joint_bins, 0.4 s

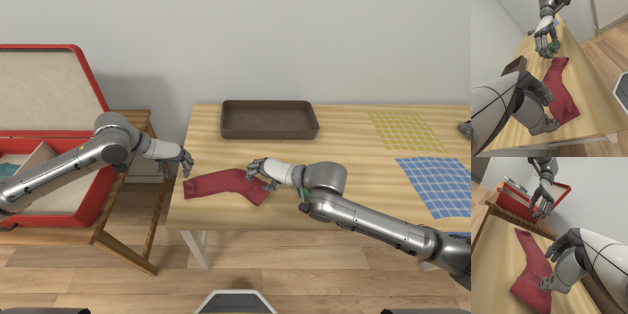R joints 19 50 -52 131 29 -37 17, 491 -73 901, 21 33 -92, 49 78 39, 42, tips 14 22 134, 25 80 135, 6 80 135, -12 81 131. L joints 29 59 -38 128 75 -64 -15, 507 192 929, 0 0 -100, -27 96 0, 36, tips 14 -24 135, 25 -77 136, 6 -77 135, -12 -77 131. Torso joints 774. Base. Head 0 50. Camera 131 0 1468, 64 0 -77, 0 -100 0

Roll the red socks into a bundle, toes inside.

108 126 135 120 121 168 116 103 128 128 128 128 128 128 128 128 128 128 128 128 128 128 128 128 128 128 128 89 128 128 128 128 128 128 128 128 128 128 128 128 128 128 128 128 128 128
